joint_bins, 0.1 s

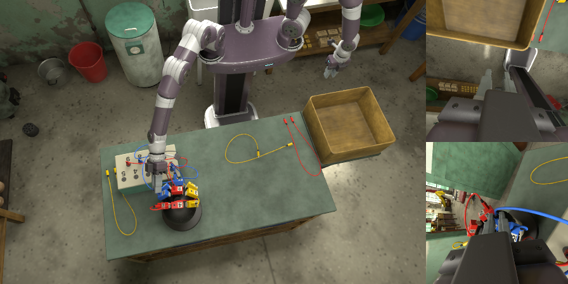R joints 38 46 44 52 126 26 -91, 608 -525 233, 82 -19 -54, -56 -50 -66, 11. L joints 52 -9 54 114 2 22 -54, 207 372 251, 0 -2 -100, -1 -100 2, 26. Torso joints 845. Base. Camera 974 -369 1446, -40 9 -91, 20 98 1

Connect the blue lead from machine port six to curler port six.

128 129 128 127 129 128 128 1 128 128 128 128 128 128 128 71 128 128 128 128
